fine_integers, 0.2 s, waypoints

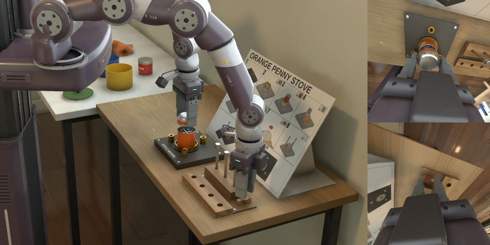R 523 -259 51, -1 0 -100, -56 -83 1, 28. L 369 19 119, 1 0 -100, 44 -90 1, 57. Base. Camera 379 -1568 877, -1 90 -44, 100 2 1
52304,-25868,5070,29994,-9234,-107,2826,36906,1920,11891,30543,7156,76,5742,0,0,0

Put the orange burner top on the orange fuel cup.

52314,-25827,5082,29992,-9234,-102,2827,36929,1892,11417,30501,7124,85,4763,8,-8,-2
